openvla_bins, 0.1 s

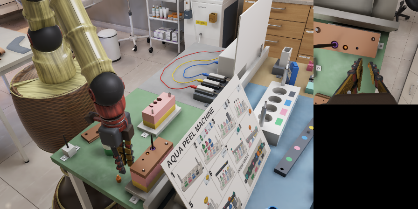R -99 183 798, 8 79 60, -37 58 -72, 20. Base. Camera 1569, -7 -80 -60

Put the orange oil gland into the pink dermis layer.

127 130 126 127 127 127 39 128 128 128
